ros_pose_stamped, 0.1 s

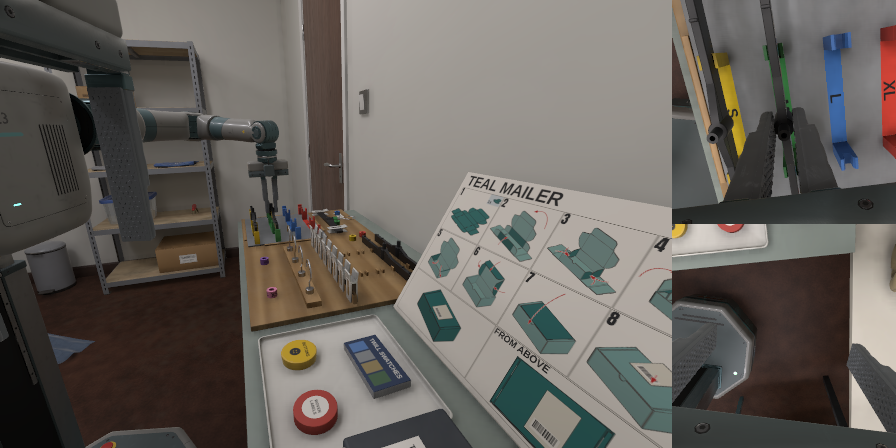R 457 -392 277, 0 0 -100, 0 -100 0, 128. L 442 505 87, -1 5 -100, 97 24 0, 17. Base. Camera 612 -589 352, 5 96 -29, 100 -6 -3
right_pose: {position: {x: 0.4565, y: -0.3919, z: 0.2770}, orientation: {x: -1.000, y: 0.000, z: 0.001, w: 0.000}}
right_gripper: {position: 0.1280}
left_pose: {position: {x: 0.4418, y: 0.5049, z: 0.0868}, orientation: {x: -0.617, y: -0.787, z: -0.017, w: 0.018}}
left_gripper: {position: 0.0174}
base: {forward: 0.0000, left: 0.0000, turn_left: 0.000}

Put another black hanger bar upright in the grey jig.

right_pose: {position: {x: 0.4565, y: -0.3920, z: 0.2769}, orientation: {x: -1.000, y: 0.000, z: 0.001, w: 0.001}}
left_pose: {position: {x: 0.4414, y: 0.5050, z: 0.0808}, orientation: {x: -0.617, y: -0.787, z: -0.007, w: 0.005}}
left_gripper: {position: 0.0003}
base: {forward: 0.0000, left: -0.0001, turn_left: 0.000}
